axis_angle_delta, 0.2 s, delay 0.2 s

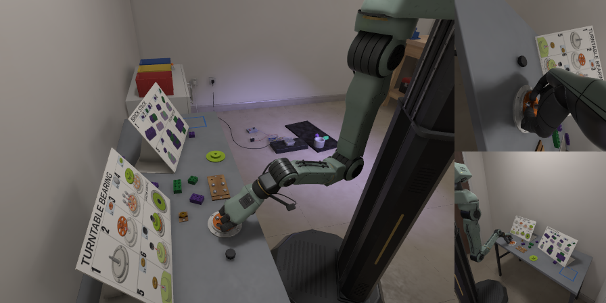R 424 271 20, 43 -26 -87, 52 85 0, 9, tips 22 34 129, 24 74 131, 8 52 81, -13 49 72. Base. Camera 268 847 716, 23 -79 -56, -96 -28 0

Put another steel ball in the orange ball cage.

position: 0.6 -0.8 3.9; rotation: 0.52 0.86 0.02 1.5; gripper: 1.0; thumb: 0.0 0.1 0.0; index: 0.0 0.3 0.0; middle: -0.1 0.0 0.8; ring: 0.0 -0.1 0.6
base: 0.0 0.0 0.0
